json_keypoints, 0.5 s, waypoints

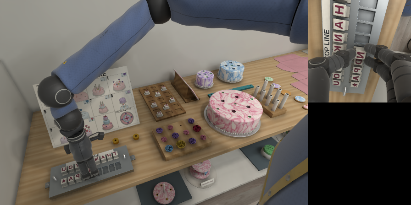R 698 89 907, -2 2 -100, -87 50 3, 15, tips 0 -19 177, 15 18 178, -15 20 178. Camera 244 271 1563, 46 -62 -64, -82 -57 -3
{"arm": {"points": [700.3, 86.9, 1027.0, 713.1, 79.9, 906.6, 682.4, 97.6, 907.5], "thumb": [0.0, -18.9, 176.5], "index": [15.2, 18.2, 177.9], "middle": [-15.2, 19.9, 177.7]}}

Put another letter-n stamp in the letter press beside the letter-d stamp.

{"arm": {"points": [699.1, 87.3, 1027.0, 705.8, 84.5, 906.7, 688.0, 94.7, 907.3], "thumb": [0.0, -14.9, 175.5], "index": [15.2, 14.8, 176.8], "middle": [-15.2, 15.2, 176.6]}}
